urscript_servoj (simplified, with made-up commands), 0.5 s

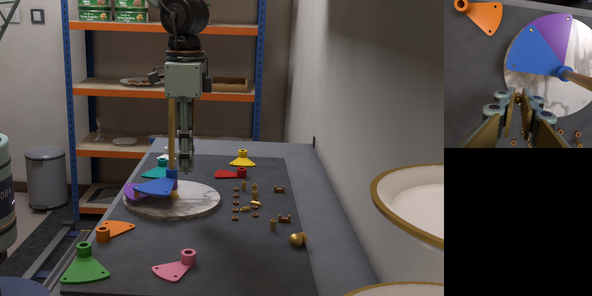R joints 23 33 102 1 44 -23, 734 -291 931, 2 0 -100, 1 100 0, 11. Torso joints 19. Base. Camera 853 -1413 1293, -3 96 -28, 100 4 3
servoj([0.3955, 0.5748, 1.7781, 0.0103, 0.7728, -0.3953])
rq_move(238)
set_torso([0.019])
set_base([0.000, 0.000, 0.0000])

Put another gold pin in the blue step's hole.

servoj([0.4346, 0.5498, 1.8591, -0.0007, 0.7366, -0.4267])
rq_move(255)
